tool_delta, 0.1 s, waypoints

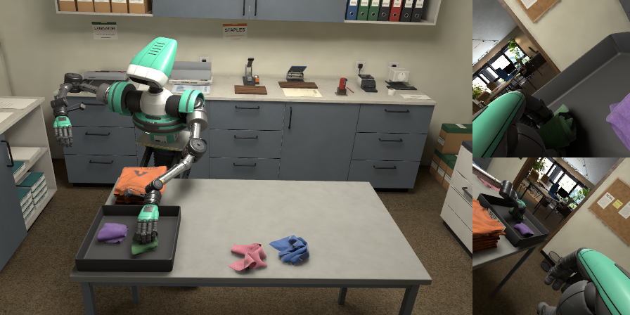R -760 799 1732, 14 94 -32, 38 -35 -86, 26, tips 15 27 124, 21 67 125, 4 67 125, -13 68 121, -27 70 110. L -328 980 1259, -1 91 -42, 0 42 91, 28, tips 15 -25 125, 21 -68 125, 4 -68 125, -12 -68 122, -28 -69 110. Base. Camera 1012, 1 44 90, 100 -3 0

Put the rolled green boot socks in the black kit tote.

R500499500500500501499t500500500i500499500m500501499r500500500l500500500 L499504497494500500512t499507500i500496501m500494500r500496500l500494500 B500500500
